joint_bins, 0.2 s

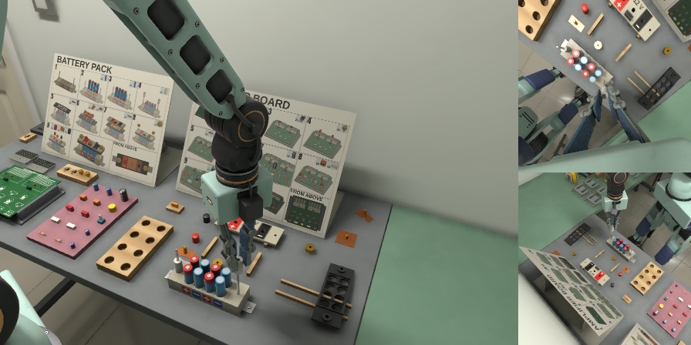R joints -8 19 -10 128 6 33 -83, 397 -5 143, 0 0 -100, 97 -23 0, 15. Torso joints 394. Base. Camera 81 -350 675, 58 55 -59, 70 -72 2

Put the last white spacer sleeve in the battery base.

128 129 129 129 128 126 129 15 128 128 128 128
